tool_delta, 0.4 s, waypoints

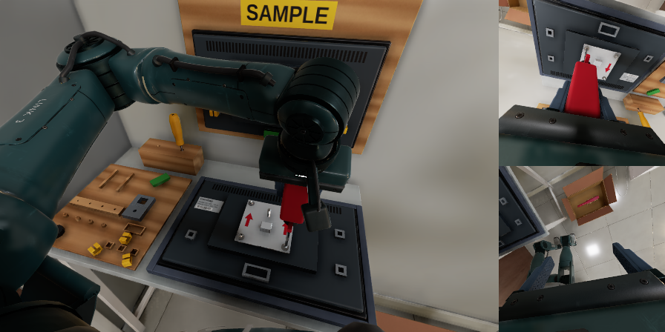R 409 213 35, 0 100 0, 91 0 -41, 110. L 80 295 272, 8 94 33, -97 0 25, 42. Base. Head 24 41. Camera 530, 0 66 75, 100 0 0

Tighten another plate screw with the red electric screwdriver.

R501500500500500500500 L503500509500501500490
